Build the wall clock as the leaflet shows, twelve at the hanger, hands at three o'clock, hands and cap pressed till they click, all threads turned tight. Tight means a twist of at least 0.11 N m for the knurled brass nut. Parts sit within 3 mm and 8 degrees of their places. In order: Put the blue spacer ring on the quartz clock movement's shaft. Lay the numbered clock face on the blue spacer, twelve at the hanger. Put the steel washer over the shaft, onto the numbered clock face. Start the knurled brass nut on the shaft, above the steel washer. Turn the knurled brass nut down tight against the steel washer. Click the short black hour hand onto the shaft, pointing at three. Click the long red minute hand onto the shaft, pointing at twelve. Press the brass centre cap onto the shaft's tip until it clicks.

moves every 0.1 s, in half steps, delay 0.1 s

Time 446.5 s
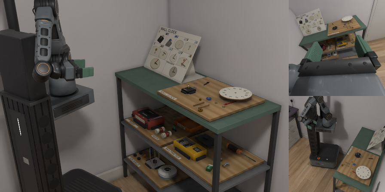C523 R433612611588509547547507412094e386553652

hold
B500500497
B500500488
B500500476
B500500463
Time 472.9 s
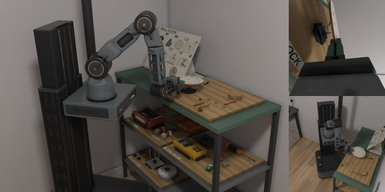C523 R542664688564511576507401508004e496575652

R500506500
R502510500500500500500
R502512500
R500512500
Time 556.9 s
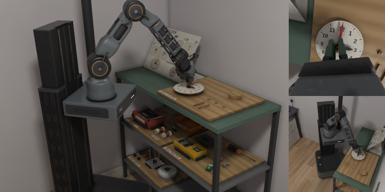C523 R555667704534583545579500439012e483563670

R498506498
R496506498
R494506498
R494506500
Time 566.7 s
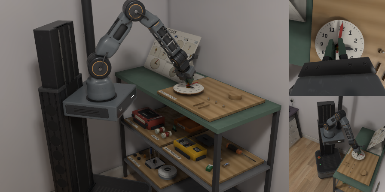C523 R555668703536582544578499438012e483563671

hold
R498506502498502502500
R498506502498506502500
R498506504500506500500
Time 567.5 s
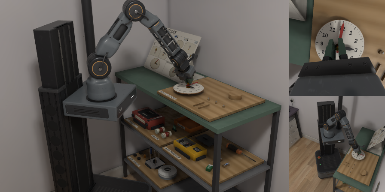C523 R555668704535583544580499440012e483563671

R504506502500504500500
R506506502500508500500
R504506502502504500500
R504504500502496500500
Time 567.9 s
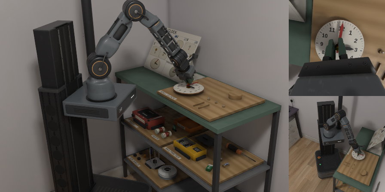C523 R555668704536583543578499438012e483563671

R502506500500492500500
R502506498500496500500
R502506496500504500500
R502504496500508500500
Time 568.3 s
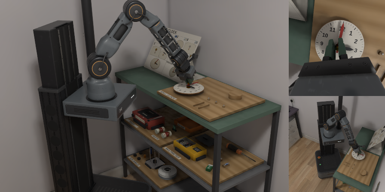C523 R555668704534582545580500440012e483563670

R500504494
R498506496498496500500
R496506498498492502500
R494506498
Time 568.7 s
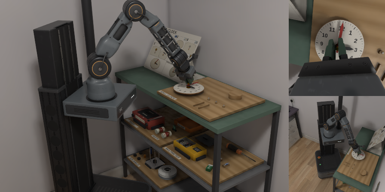C523 R555668703535582545580499439012e483563670

R494506496500502500500
R494506498500508500500
R494506500
R492506503498498502500
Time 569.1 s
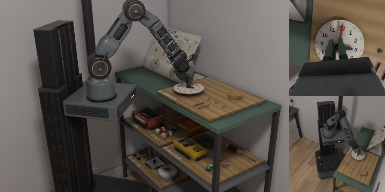C523 R555668703537582544578499437012e483563670

R492508503498492502500
R492508505
R492506505500500504500
R492506505500506504500
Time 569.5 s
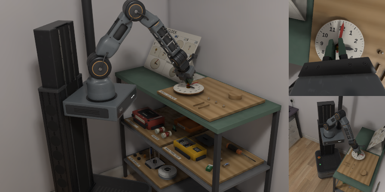C523 R554668704535582544580498440012e483563670

R494508506502506502500
R494508504502500502500
R496508504500494504500
R498506504500492504500
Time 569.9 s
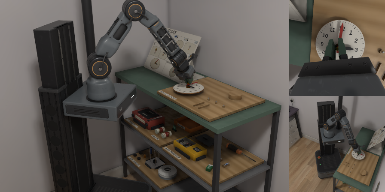C523 R554668704536582544579498438012e482563671

R498506504502498502500
R500506504502504500500
R502506502500506500500
hold
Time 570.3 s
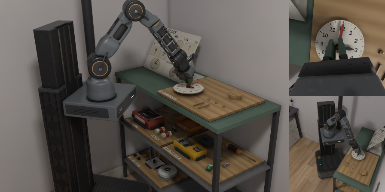C523 R555668704536582544579499438012e483563671

R498506504500498502500
R498506504502496502500
R498506502
hold
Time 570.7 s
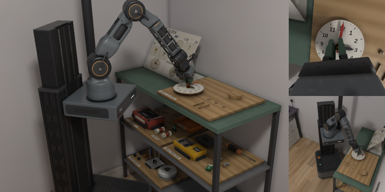C523 R555668704535583544579499439012e483563671

R498506500
R498506500500498500500
R498506502500496500500
R500506502
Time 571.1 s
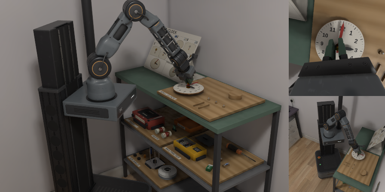C523 R554668704535582545580499440012e483563670

R500506500500504502500
R500506498500508502500
R500506500
hold
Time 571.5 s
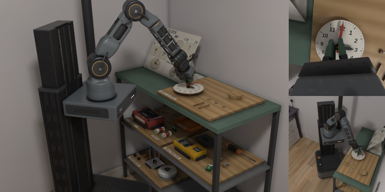C523 R555668704536582544578500438012e483563671

hold
R500508500500498500500
R500512500
R500512500498498500500
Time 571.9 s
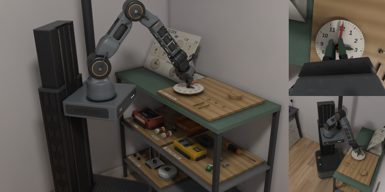C523 R555668704536582544579499438012e483563671

hold
hold
R500504500500500502500
R500500500500500502510
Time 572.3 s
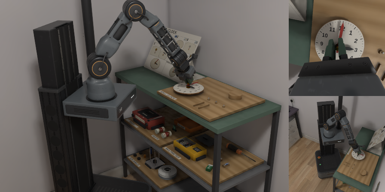C523 R555668704535583544579499439012e483563671

R500500500500500500509
hold
hold
R500496500
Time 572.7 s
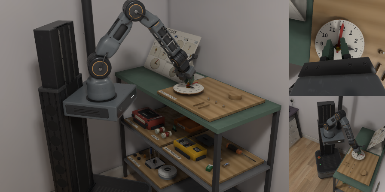C523 R555668704535583544579499439021e483563671

R500484500
R500474500
R500482500
R502494500
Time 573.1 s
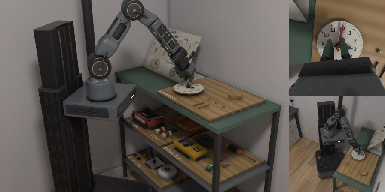C523 R554664704535583544579499439021e481562670

hold
R500500500500500500486
hold
hold
hold
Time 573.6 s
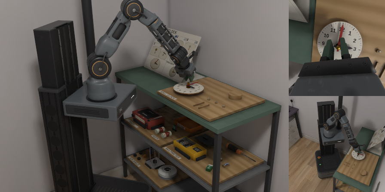C523 R555664704535583544579499439021e480561670

hold
hold
hold
hold
R500504500
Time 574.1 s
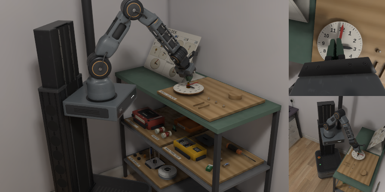C523 R555664704535583544579499439004e480561670

R500508500
R500510500
R500510500
R500510500
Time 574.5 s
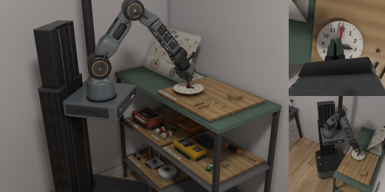C523 R555666704535583544579499439004e481562670

R500514500
R500518500
R500520500
hold
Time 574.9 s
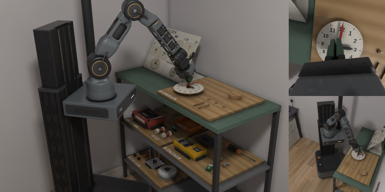C523 R555666704536582544579499439004e482562670

hold
R500500500
R498480498500504502540
R487458493500514502540
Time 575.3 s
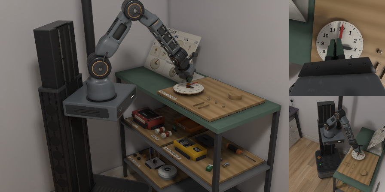C523 R555666704535583544579499438004e482562670

R473444486498522504540
R469444484498524504540
R471450484498524502540
R475460488500516500540
